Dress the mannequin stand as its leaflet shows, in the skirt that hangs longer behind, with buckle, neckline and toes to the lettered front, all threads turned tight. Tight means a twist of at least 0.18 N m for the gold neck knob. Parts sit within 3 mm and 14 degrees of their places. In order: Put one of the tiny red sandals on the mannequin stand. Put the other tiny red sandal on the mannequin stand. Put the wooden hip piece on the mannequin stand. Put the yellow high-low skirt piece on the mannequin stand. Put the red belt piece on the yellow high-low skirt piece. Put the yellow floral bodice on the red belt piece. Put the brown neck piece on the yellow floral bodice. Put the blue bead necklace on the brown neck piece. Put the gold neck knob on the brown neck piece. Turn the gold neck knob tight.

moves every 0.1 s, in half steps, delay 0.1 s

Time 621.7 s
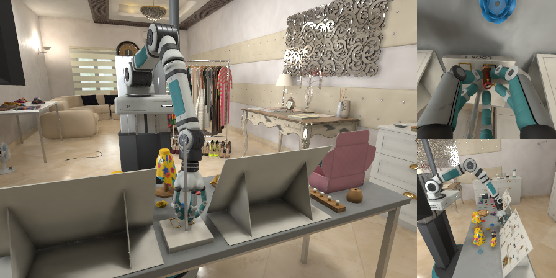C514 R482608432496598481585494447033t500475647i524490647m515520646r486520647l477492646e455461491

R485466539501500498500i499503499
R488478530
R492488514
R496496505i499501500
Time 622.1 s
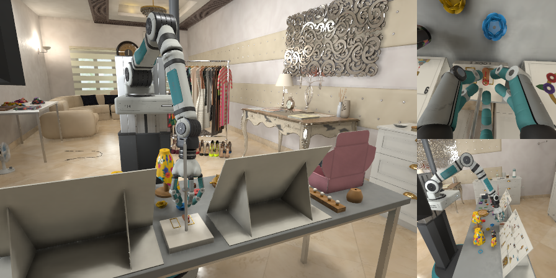C514 R480601440497598481585493448033t500476647i524491647m515520646r486520647l477492646e454451495

hold
hold
R501506487500500496500
R504516474498500493500
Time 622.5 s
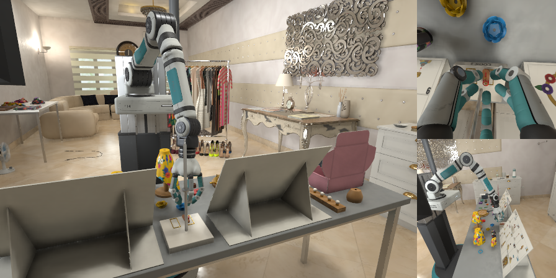C514 R480601440497598481585493448033t500476647i523492647m515520646r486520647l477492646e454451495

R503524469497502492500
R503524471497502492500
R501520481498500495500
R500516489
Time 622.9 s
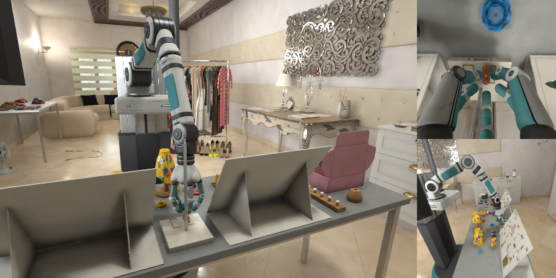C514 R481606434501598480584488447033t500476647i523492647m515520646r486520647l477492646e453456492

R500514496499500497500
R499514497
R499514497
R499512497
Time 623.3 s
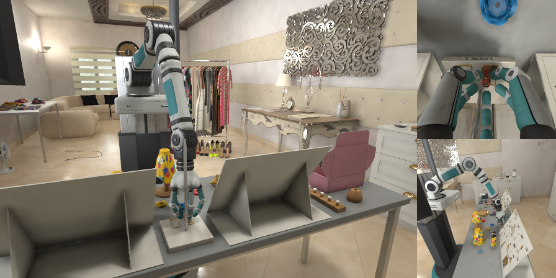C514 R481610432503598480584486447033t500476647i523492647m515520646r486520647l477492646e453460490

R498508499
hold
hold
Rt500503500i496501500m498498500r502497500l503501500
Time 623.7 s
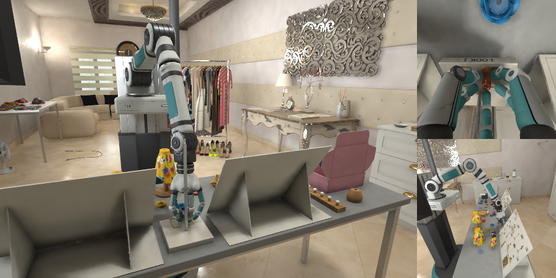C514 R481611432503598480584486447033t500476646i523493647m515520646r486520647l477492646e453462489

Rt500504500i495501500m497497500r503496500l504502500
Rt500504500i495501500r503496500l505502500
Rt500504500i494500499m498496500r503495499l505502500
Rt500505500i493500499m498496500r501499499l505501500
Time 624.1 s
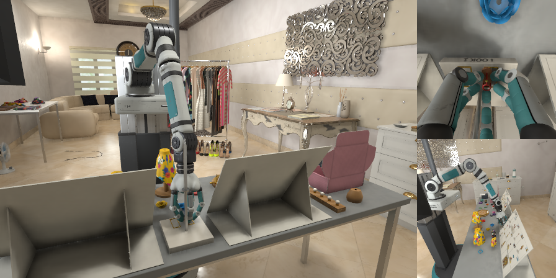C514 R481611432503598480584486447026t500479647i522495648m512517646r488517647l481494647e453462489

Rt500506500i492500499m498496500l505501500
Rt500506499i492500499m497496500l505502500
Rt500507499i491500499m497496500l505502500
Rt500508499i490499498m499500500r501498499l501500499
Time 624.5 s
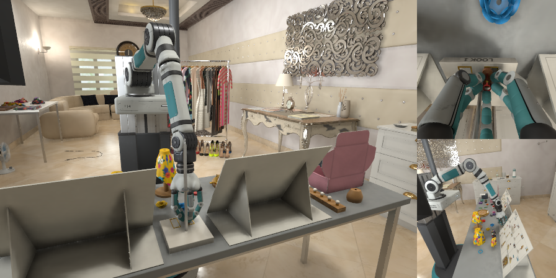C514 R481611432503598480584486447023t500482648i520498649m510514647r487518648l486495647e453462489

Ri489499498m500500499
Rt500504498i488499497
Ri487498497
Ri486499498
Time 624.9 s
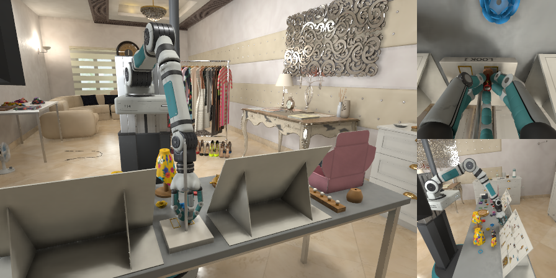C514 R481611432503598480584486447023t500484648i518500650m511515647r486519648l486495646e453462489

Rt500506497i489497495m497496498r503494497l503501499
Rt500509496i486498492m495493496r505492495l506502497
R497504503r506492496
hold
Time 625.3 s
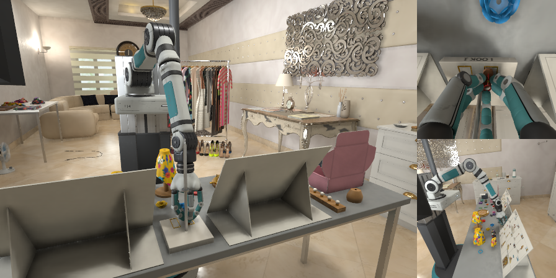C514 R481611432503598480584486447022t500484648i516502649m510514647r486518647l488495646e453462489

Ri487496494
hold
hold
R497498503500498500500
R499494504500496500500
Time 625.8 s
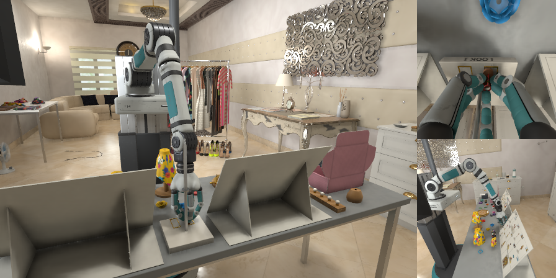C514 R481611432503598479584486447021t500484648i516502648m510514647r486518647l488495646e453462489

R503494503499492502500
R505496504499486502500m496495497l504504497
R505498504499486502500
R503500503499490502500
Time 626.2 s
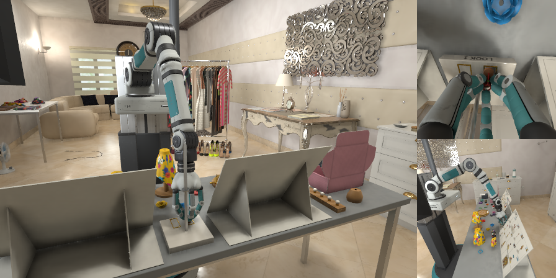C514 R482610432503598480587487453020t500485648i517502649m510514646r487517647l488494646e454461490

R501504503
R499504502
R497502501
Ri486495494r506495496l504505497
